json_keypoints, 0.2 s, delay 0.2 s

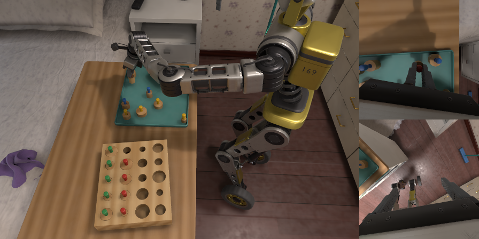R 380 -270 249, 0 0 -100, 0 -100 0, 110. L 623 192 79, 31 5 -95, 15 -99 0, 14. Base. Camera 13 878 923, 28 -53 -80, -89 -46 -1
{"right": {"points": [379.8, -269.7, 369.4, 379.9, -204.7, 249.4, 379.7, -334.7, 249.4]}, "left": {"points": [585.7, 186.3, 192.9, 625.5, 175.1, 78.9, 620.2, 209.0, 78.9]}, "base": [0.0, 0.0, 0.000]}

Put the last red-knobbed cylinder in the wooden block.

{"right": {"points": [379.3, -269.8, 369.6, 379.5, -204.8, 249.5, 379.3, -334.8, 249.6]}, "left": {"points": [555.0, 234.4, 251.6, 593.7, 234.6, 137.6, 588.3, 254.2, 137.6]}, "base": [0.0, 0.1, 0.000]}
